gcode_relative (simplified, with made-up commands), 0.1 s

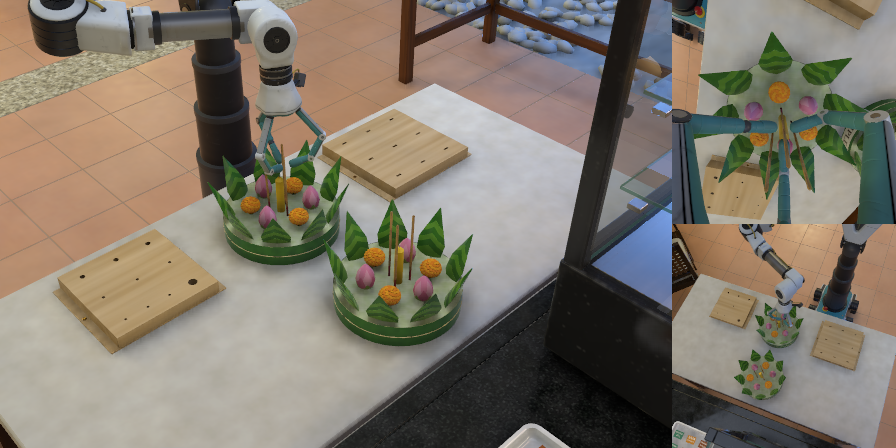R 543 -219 114, 8 -3 -100, 98 -15 9, 20, tips 0 -16 167, 14 8 167, -14 8 167. Base. Camera 1622 -1030 1056, -59 52 -62, 66 75 -1

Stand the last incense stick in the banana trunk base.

G91 G1 X0.3 Y0.8 Z21.6 A0.0 B0.0 C0.0 S19.9
